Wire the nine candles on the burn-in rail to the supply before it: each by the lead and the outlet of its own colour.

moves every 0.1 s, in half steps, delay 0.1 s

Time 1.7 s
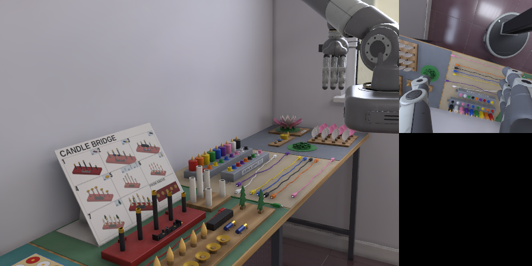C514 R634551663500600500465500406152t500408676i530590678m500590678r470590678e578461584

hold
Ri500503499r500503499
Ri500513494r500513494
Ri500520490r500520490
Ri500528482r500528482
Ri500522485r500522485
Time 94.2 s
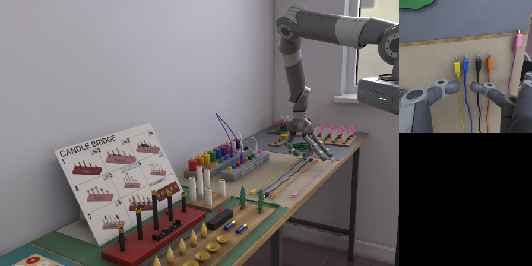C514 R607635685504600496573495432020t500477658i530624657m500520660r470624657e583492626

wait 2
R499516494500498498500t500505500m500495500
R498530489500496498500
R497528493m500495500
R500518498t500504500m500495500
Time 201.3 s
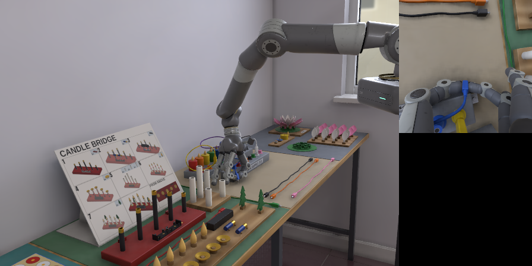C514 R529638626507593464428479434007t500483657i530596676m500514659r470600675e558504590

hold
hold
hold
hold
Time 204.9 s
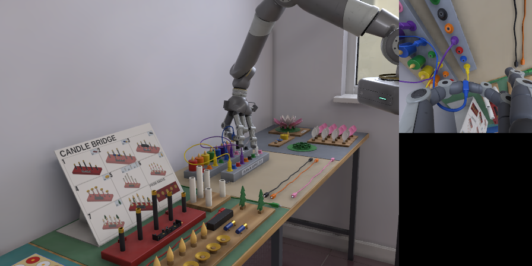C514 R527606645483597484551495414005t500485657i530595676m500513659r470595676e572467595

R502568500
R502548500
R500526500
R500510498
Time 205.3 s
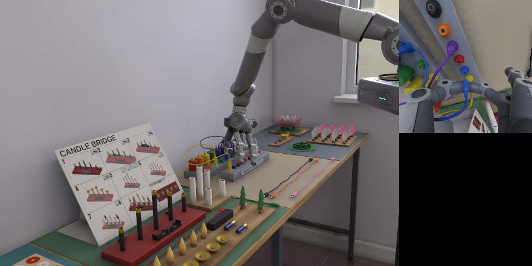C514 R527621645483597484551494414005t500485657i530595676m500513659r470595676e568478600

R500500500500500500500
hold
hold
hold
hold
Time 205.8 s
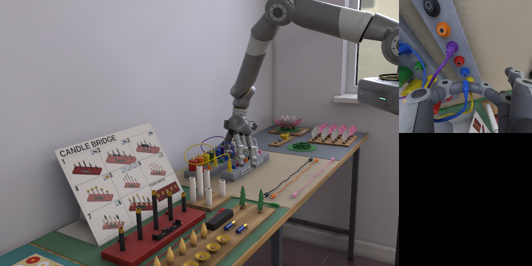C514 R527623645483597484551494414005t500485657i530595676m500513659r470595676e568479600

hold
R502504500
R502508500500500502500
R502510502
R502510502502500502500
R502510500
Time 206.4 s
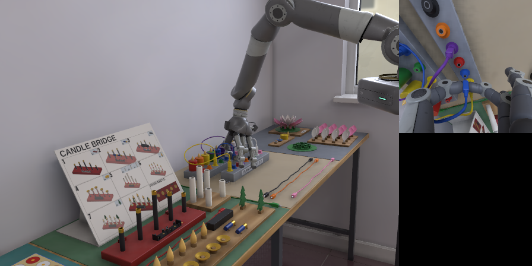C514 R528624645482597483551495414005t500485657i530595676m500513659r470595676e568480601

R502510498
R500510500
R500510500
R500510500
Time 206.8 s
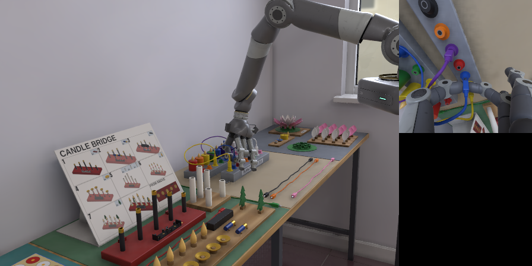C514 R528626645481597484551496414005t500485657i530595676m500513659r470595676e568481602

R500512500
R500516500
R502518500
R502518500
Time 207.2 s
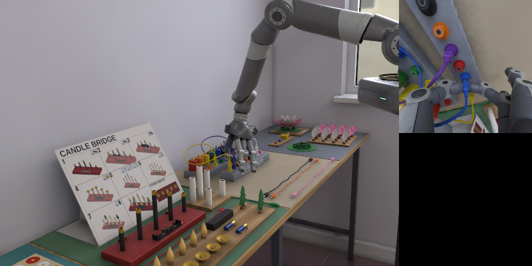C514 R528628645481597484551496414006t500485657i530595676m500514659r470595676e568483602

R502520500
R502520500
hold
hold
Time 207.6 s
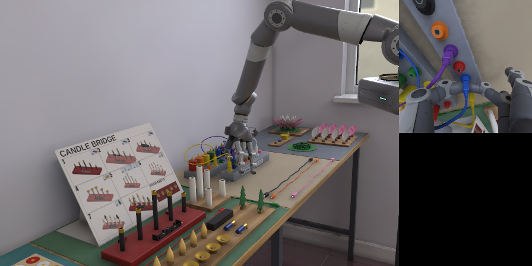C514 R527629645481597484551496414006t500485656i530595676m500514659r470595676e567484602

R502506500t500517490i500502499m500472482r500502499e503504509
R502502500t500508495i500514492m500484491r500513493e505498507
R502502500t500498500i500523486m500499499r500526484
R502500500t500494501i500519488m500505501r500522487
